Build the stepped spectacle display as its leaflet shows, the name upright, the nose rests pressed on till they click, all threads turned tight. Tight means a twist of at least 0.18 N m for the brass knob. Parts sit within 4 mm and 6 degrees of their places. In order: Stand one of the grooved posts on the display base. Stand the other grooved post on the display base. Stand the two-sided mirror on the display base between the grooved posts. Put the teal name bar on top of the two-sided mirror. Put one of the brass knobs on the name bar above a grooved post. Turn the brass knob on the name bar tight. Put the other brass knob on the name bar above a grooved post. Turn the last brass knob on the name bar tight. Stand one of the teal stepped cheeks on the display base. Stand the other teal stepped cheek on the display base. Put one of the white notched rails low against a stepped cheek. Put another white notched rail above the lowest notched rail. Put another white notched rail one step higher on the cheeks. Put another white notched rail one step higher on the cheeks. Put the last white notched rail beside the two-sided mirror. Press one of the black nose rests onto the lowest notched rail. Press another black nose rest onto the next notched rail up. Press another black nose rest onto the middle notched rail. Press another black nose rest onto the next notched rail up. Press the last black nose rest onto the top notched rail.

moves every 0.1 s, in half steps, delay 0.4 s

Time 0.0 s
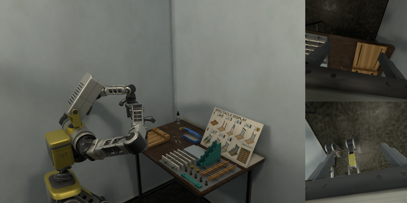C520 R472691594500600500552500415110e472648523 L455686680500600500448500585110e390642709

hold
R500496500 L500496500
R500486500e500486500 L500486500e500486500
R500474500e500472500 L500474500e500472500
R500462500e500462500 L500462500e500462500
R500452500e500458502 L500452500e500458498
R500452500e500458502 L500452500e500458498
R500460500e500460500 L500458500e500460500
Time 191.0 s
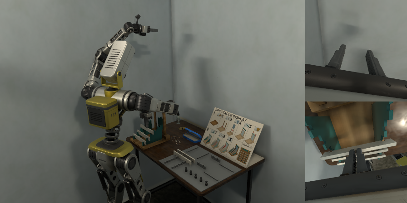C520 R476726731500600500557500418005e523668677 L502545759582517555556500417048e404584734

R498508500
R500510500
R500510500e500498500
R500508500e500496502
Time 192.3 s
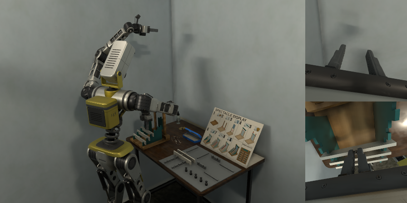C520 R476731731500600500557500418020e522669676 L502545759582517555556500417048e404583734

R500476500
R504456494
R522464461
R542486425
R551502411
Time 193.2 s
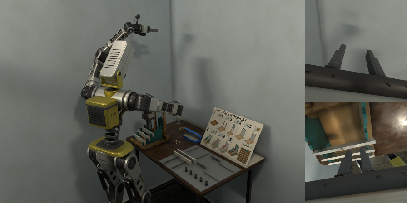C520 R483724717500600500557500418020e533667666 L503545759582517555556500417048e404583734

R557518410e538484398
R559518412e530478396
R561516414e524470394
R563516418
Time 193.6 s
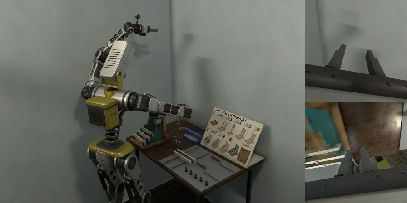C520 R495728697500600500557500418020e544666645 L503545759582517555556500417048e404584734

R567516422
R574516425
R580516431
R584516435
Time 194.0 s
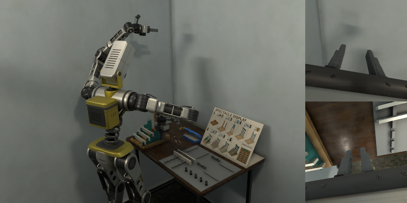C520 R510732675500600500557500418020e550659621 L502545759582517555556500417048e404584734

R585518441
R567528454
R546536469
R525524484
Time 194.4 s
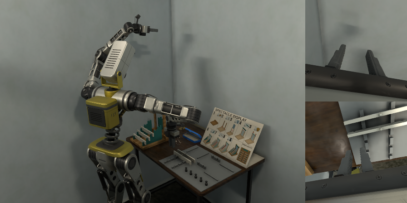C520 R528736660500600500557500418020e548650600 L502545759582517555556500417048e404584734

R508508496500502498500
hold
R498500500500500500500
hold
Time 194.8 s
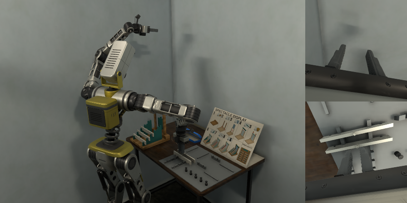C520 R537741654500600500557500418020e546647595 L503545759582517555556500417048e404584734

hold
R500518502
R500534502
R500528500
R500512500
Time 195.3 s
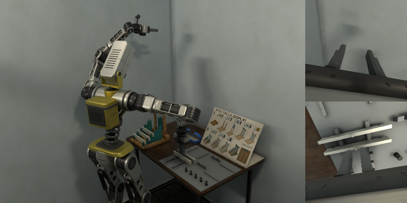C520 R536741654500600500556500417020e546647595 L502545759582517555556500417048e404584734

R500504500
hold
hold
R500500500500500500480
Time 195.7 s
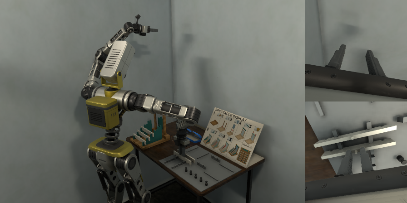C520 R536747654500600500556500417020e547649597 L503545759582517555556500417048e404584734

hold
hold
hold
hold
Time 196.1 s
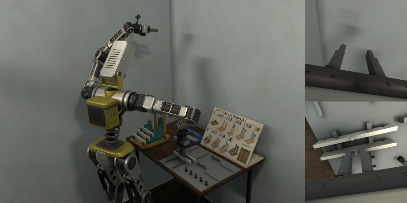C520 R536747654500600500556500417005e547649597 L502545759582517555556500417048e404584734

hold
R500478500
R500452500
R498424502
R492408508
R472416530
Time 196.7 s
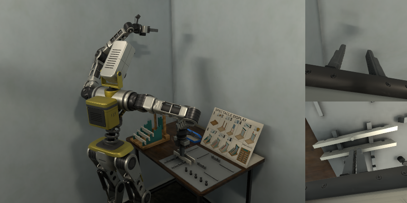C520 R536745654500600500556500417005e546648596 L503545759582517555556500417048e404584734

R449436551
R434460568e524528569
R428478576
R429488578
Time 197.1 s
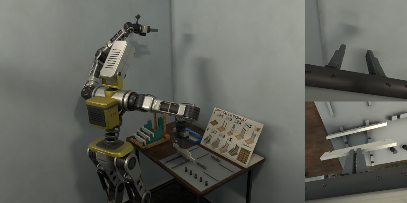C520 R534727657500600500556500417005e545643592 L502545759582517555556500417048e404584734

R429490578
R429490580
R431490582e493530617
R433490582
